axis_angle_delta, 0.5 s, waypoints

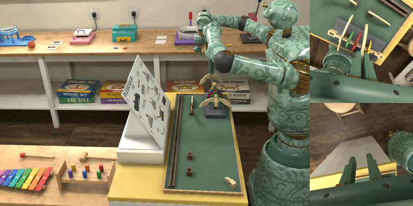R 491 -376 180, 0 0 -100, -100 0 0, 24. L 454 -41 219, -1 1 -100, 25 -97 -1, 5. Base. Camera 516 1536 927, 13 -86 -49, -99 -12 -5

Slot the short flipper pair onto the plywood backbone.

right position: 0.0 0.0 0.0
left position: -2.2 -6.3 -6.2; rotation: -0.03 -0.02 -1.00 13.1; gripper: 0.0
base: 0.0 0.0 0.0
